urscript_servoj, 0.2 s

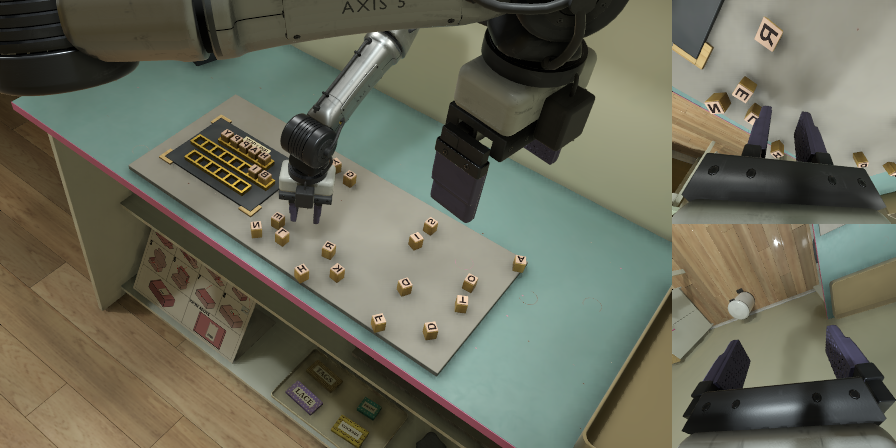R joints 113 4 -98 57 112 -97 53, 607 6 688, 0 0 -100, 0 100 0, 94. L joints 7 54 -86 116 12 -63 35, 119 246 76, 0 0 -100, 73 68 0, 31. Torso joints 731. Base. Camera 825 -394 1082, -47 48 -74, 67 74 6
servoj([1.9644, 0.0748, -1.7092, 0.9971, 1.9577, -1.6963, 0.9190]) # right
rq_move(0) # right
servoj([0.1295, 0.9388, -1.5000, 2.0218, 0.2106, -1.0980, 0.6070]) # left
rq_move(171) # left
set_torso([0.731])
set_base([0.000, 0.000, 0.0000])

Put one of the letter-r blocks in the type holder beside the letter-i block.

servoj([1.9641, 0.0757, -1.7088, 0.9990, 1.9581, -1.6953, 0.9200]) # right
servoj([0.2894, 0.9117, -1.5626, 1.9773, 0.3363, -1.0907, 0.3020]) # left
